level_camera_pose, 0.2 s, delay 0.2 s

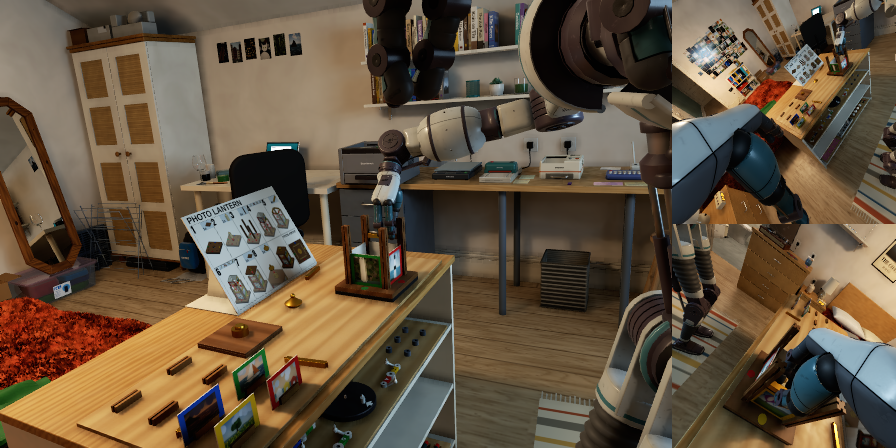R 119 408 1418, -1 100 1, -48 1 -88, 7, tips 21 44 153, 33 71 154, 9 71 154. L 94 -4 292, 0 100 0, 59 0 -81, 119, tips 22 14 152, 30 -130 154, 6 -130 154. Base. Camera 568, -2 25 97, 100 8 0
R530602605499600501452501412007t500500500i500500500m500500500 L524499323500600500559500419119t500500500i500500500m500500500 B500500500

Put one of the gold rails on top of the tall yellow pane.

R530606605499600501452501412000t501516495i499491497m499492496
